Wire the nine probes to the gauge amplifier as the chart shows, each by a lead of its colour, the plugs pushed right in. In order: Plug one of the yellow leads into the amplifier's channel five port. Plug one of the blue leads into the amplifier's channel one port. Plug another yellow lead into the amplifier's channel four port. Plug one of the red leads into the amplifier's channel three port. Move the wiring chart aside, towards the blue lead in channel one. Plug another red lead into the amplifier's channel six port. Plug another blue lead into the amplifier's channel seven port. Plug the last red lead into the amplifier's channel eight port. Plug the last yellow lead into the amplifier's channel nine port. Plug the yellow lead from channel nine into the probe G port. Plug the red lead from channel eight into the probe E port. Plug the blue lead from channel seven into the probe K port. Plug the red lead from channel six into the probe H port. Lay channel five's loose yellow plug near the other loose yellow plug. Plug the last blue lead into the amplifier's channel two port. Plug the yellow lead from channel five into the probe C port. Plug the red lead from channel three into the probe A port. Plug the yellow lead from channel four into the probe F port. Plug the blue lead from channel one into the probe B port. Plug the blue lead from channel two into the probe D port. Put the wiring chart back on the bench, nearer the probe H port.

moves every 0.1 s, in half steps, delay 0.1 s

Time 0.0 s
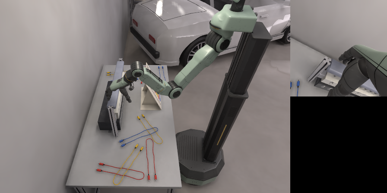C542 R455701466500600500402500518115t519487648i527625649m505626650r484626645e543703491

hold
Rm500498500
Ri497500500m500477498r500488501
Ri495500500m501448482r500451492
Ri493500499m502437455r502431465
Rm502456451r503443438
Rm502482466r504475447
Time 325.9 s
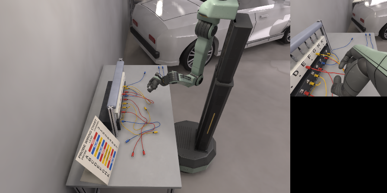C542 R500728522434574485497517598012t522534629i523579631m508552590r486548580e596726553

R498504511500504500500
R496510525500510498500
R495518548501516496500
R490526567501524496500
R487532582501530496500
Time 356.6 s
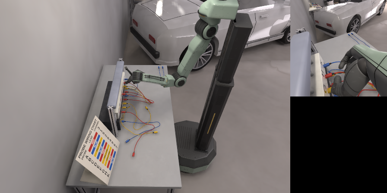C542 R463737557439575527557517581012t522534628i523579631m508552589r486548580e561719540

R509494494 B457498539
R509494495 B452498542
B453498540
B459499536
B469499526
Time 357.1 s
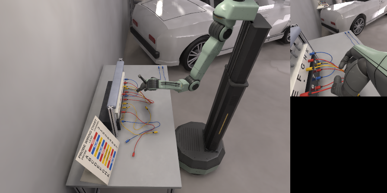C542 R487737530436574518545517588012t522534628i523579631m508552589r486548580e585719528

B482500516
R494504502
hold
hold
R500500502
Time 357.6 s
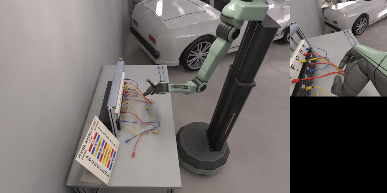C542 R496737522435574515540517590012t522534628i523579631m508552589r486548580e595719524

hold
hold
hold
hold
R502512500
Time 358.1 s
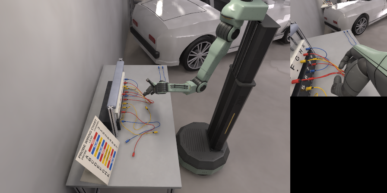C542 R496737522435574515540517590012t522534628i523579631m508552589r486548580e594719525

R508524500
R514546498500502500500
R518566496500504498500
R518584498
R520594500502502498500
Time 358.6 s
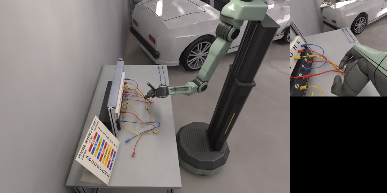C542 R498747522435575516542517589012t522534628i523579631m508552589r486548580e597720526

R518590498502504496500
R516578496502506494500
R510558492502512486500
R506536488502520480500
R502518488504522476500
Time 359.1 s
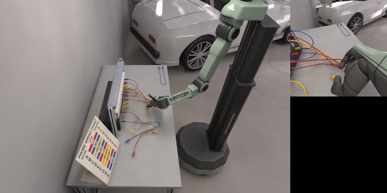C542 R503770521441578522548512587012t522534628i523579631m508552589r486548580e597720525

R502508490504520476500
R498506496502514484500
R496510502
R496508504
R498502502500500498500
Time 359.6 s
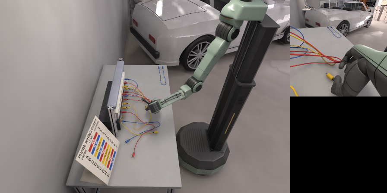C542 R504774520458585533561500579012t522534628i523579631m508552589r486548580e584713518

hold
hold
R494508504
R488518510500502500500
R478534516
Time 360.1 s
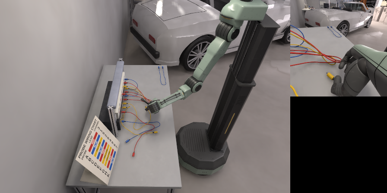C542 R503775520459585533561500579012t522534628i523579631m508552589r486548580e583712518

R474546520500502500500
R482542514
R492528506
R498514502
R500504500
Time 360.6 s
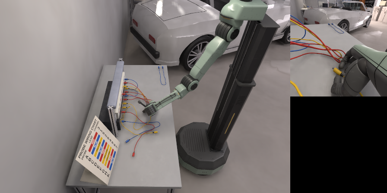C542 R498785524459585534563499578012t522534628i523579631m508552589r486548580e575707516

hold
Rt500500501
Rt500503501i500496500
Rt500504501i501495500
Rt500504500i501495500
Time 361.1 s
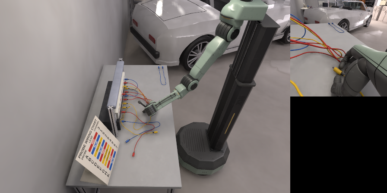C542 R498786524459585533563500578011t523535629i523578631m508552589r486548580e575707516

Ri500495500
Rt499502500i500495500
Rt499502500i500495500
Rt500501499i501497498
Rt500509496i502490495m500500497r500500497
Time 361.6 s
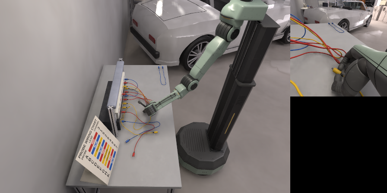C542 R498786524459585533563500578004t523539629i524570631m508552589r486548580e575707516

Rt501516492i503484491m500500496r500500496
R500498500t502516493i503485492m500500496
R500494500t502513495i502488494m500500496r500500497
R500490500t501511496i502490495m500500496r500500497
R500478500t501508497i502492496m500500496r500500497
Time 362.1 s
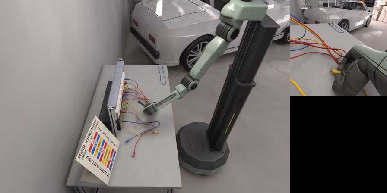C542 R498785524459585533563499578000t522541628i525567630m508553584r486549575e576708516

R502460498m500500496r500501497
R506450496i501491496m500500496r500501497
R508446494t501509496i501490495m500500497r500501497
R508454494t502511495i502488494m500501497r500501497
R506470496500502500500t502514494i503486493
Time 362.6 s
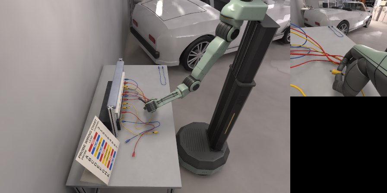C542 R499774523459585533563500578000t522541628i525567631m508553578r486550570e580711518

R502484498t502516492i503485491r500501498
Rt502515493i501485491m500501499r500502499
R500498500t502511495i499489494r500502498
Rt502510496i501490495r500501499
hold
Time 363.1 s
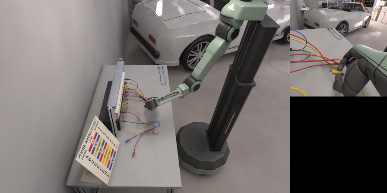C542 R500770523459585533563500577000t521541629i525567631m508554576r486552567e581711518

hold
R498492492500494500500
R496484482502486500500
R495472468502476500500
R491462452500466498500
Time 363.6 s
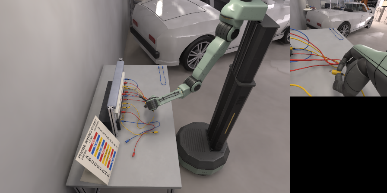C542 R499768521458585532559499581000t521541629i525567632m508554575r486552567e582712518

R489458440500458498500
R487460434502454498500t502511495i501489494r500499501
R489464430502452498500t502513494i502487493
R491468426500450498500t503515493i503485491
R495476426500450498500t503517492i503484490
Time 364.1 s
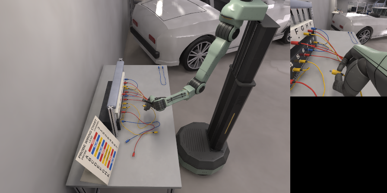C542 R496757503451586514523498597000t521541629i525567632m508554575r486552567e590715516

R497482428500452498500t503519490i502482488
R499486428500452500500t503520489i504481487
R501492426500452500500
R505498428500452498500
R509502432500452498500
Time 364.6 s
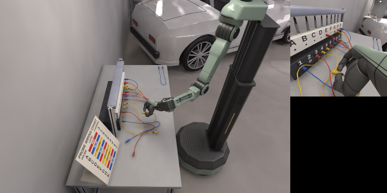C542 R496752481452587491476497597000t522542629i525567632m508554575r486551568e597717515

R513508436500452498500
R515512438500452498500
R519518440498450498500
R525524442498450498500
R527526444500452498500
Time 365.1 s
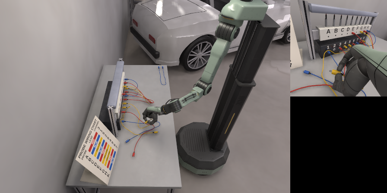C542 R500755462463589472435497575000t522542629i525567632m508554575r486551568e603720519

R529532447500452498500
R533540449498452496500
R535544451498452496500
R535554451498452496500
R535566455500454498500
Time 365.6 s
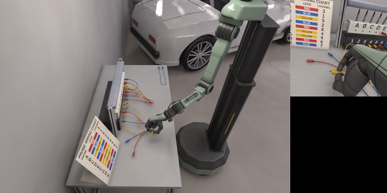C542 R509764446482590460407498538000t522542629i525567632m508554575r486551568e608722523

R529574465498464498500
R518576478498476498500
R508556492498488498500
R502532500
R500518502
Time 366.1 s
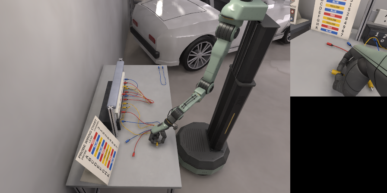C542 R516782437496590457400500509000t522542629i525567632m508554575r486551568e609723525

R500510502t502514493i502486491
Rt501505498i501495498
R500502500t500499500i499500500
Ri497501500
Rt500499500i499501500
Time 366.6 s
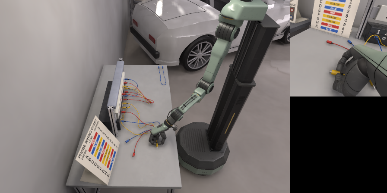C542 R516785437496590456400500509001t521541629i526567632m508554575r486551568e609723524

Rt500499500i499501500
Rt500497500i499503500
Rt501493501i499509499m500499504r500499503
Rt501490499i498512498m500498508r500498507
Rt501494499i499508499m500498509r500497508
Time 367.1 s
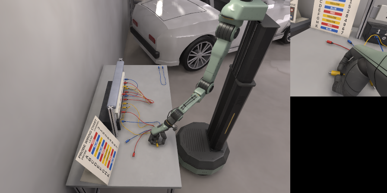C542 R516785437496590456400500509007t521537630i524572632m508554576r486551568e609723524

Rt500499499i499502499m500499508r500499507
Rt500503500i500499500m500500506r500499505
Rt500503500r500500503
hold
Rr500500501
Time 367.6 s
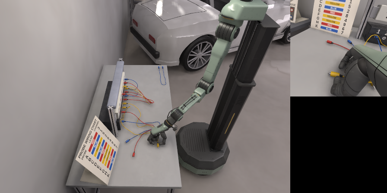C542 R516785437496590456400500509013t522533629i523579631m508552589r486548579e609723524

Rm500500501
R500498500
R502490506
R502478512
R502460520
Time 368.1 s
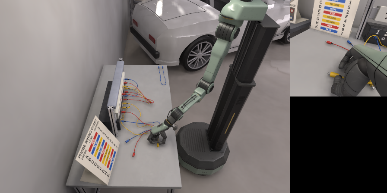C542 R516783438496590456400500510012t522534629i523579631m508552590r486548580e609723525

R504448526
R502456522
R500472514
R500486506
R500496502
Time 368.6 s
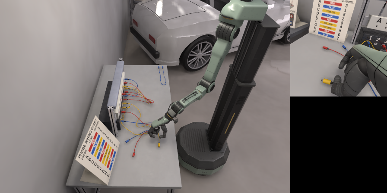C542 R517773443496590456400500510012t522534629i523579631m508552590r486548580e612724529

hold
hold
hold
R500488500
R500476504
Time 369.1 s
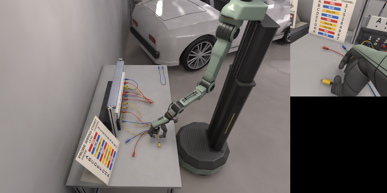C542 R517772443496590456400500510012t522534629i523579631m508552590r486548580e612724529

R498470518500506498500
R497472538500512498500
R497480566502520498500
R496492588502526496500
R498498598500530496500
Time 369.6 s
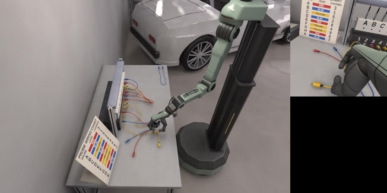C542 R516766455492590457402502521012t522534629i523579631m508552590r486548580e615725532

R500502604500532496500
R502504604502534496500
R504504604502534496500
R504502604502534496500
R506502604504536496500
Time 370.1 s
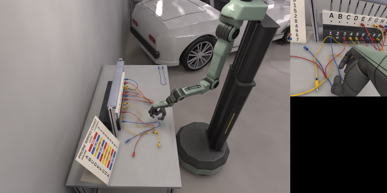C542 R516766484483590461414505550012t522534629i523579631m508552590r486548580e624726541

R508502602504536498500
R508502602504534498500
R510502602504534498500
R510502602504536498500
R510502602504536498500
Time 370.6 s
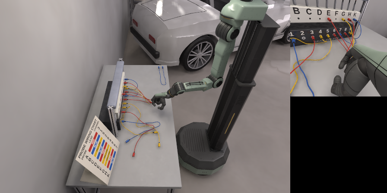C542 R518766513474592470435506576012t522534629i523579631m508552590r486548580e632726546

R512502602504536496500
R514504600506536496500
R514504602506536498500
R516502602506536498500
R520502600506536498500
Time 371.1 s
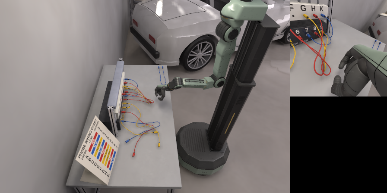C542 R522767542468593482464505593012t522534629i523579631m508552590r486548580e637726546

R522504598506536498500
R524504600506534498500
R526504598506534498500
R530502599506534500500
R532502597506534502500
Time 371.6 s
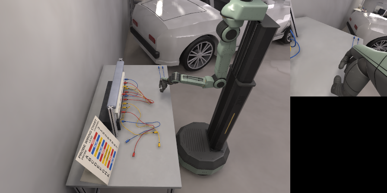C542 R529767570466594497496502600012t522534629i523579631m508552590r486548580e639725544

R536502597506534500500
R538504595506534500500
R540504595506532502500
R544504593508532502500
R546504591508534502500
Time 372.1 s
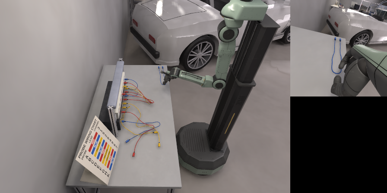C542 R539768597465593511526499596012t522534629i523579631m508552590r486548580e639725541

R546504591506534502500
R548504591506534502500
R550504591506534502500
R550506589506534502500
R550506589506534502500
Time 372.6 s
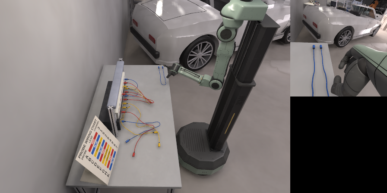C542 R553769623468591525555497583012t522534629i523579631m508552590r486548580e634726540

R550506589506534502500
R550504589506534504500
R552504589506534504500
R554504587506534504500
R554504587506532504500
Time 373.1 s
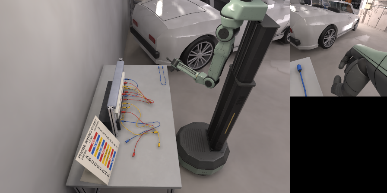C542 R568770648474589537579497562012t522534629i523579631m508552590r486548580e625726545

R556502585506532504500
R558502583506532504500
R560502583506530504500
R563502581506530504500
R557506569504526502500
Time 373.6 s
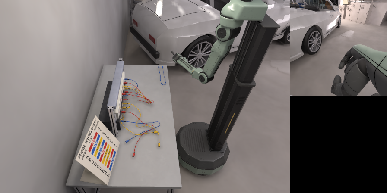C542 R585771671482586548593499536012t522534629i523579631m508552590r486548580e617725557

R545510557504520502500
R525514538502512500500
R508516522
R502510510502502500500
R500502504
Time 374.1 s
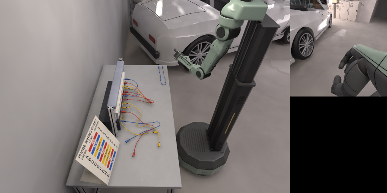C542 R593774683487585551597500524012t522534629i523579631m508552590r486548580e614722568

R500500500500500500500
hold
B501500501
B507500509
B519500522
R494502498 B531501534
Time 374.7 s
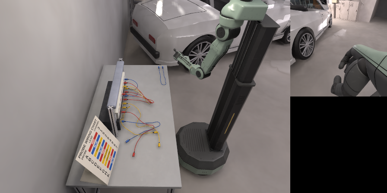C542 R590774682486585551597500525012t522534629i523579631m508552590r486548580e612722568

B538501541
B539501542
R498498500 B535501539
B527500530
B514500515
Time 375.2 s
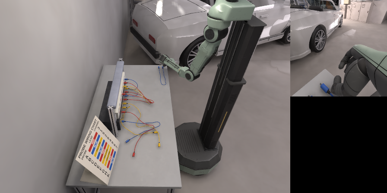C542 R548775671479585549592500540012t522534629i523579631m508552590r486548580e589722561

R508500502
hold
hold
hold
hold
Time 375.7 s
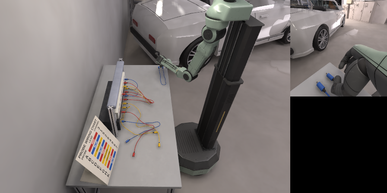C542 R543774669478585548591500542012t522534629i523579631m508552590r486548580e585722560

hold
hold
hold
hold
R498502500
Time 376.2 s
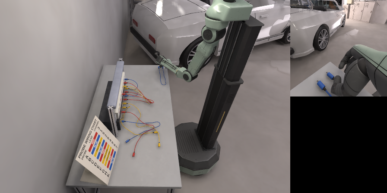C542 R543775668477585548591500542012t522534629i523579631m508552590r486548580e585722560

R496508507
R495516515500502500500
R492534525
R487546530500502500500
R491540521500502500500
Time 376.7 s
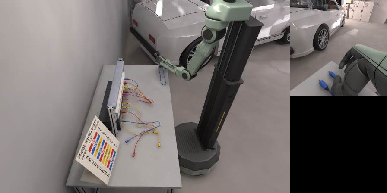C542 R541779672478585548591500542012t522534629i523579631m508552590r486548580e583721563

R496526507
R500514500
hold
R500502500
Rt500501500i500498500
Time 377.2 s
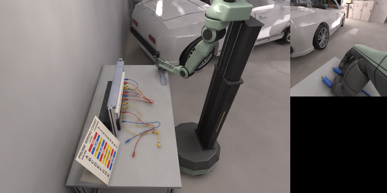C542 R540785675478585548591500541012t522534629i523579631m508552590r486548580e580719567

R500502500t500505500i501495500
hold
Ri501495500
Ri500495500
Rt499502500i500495500
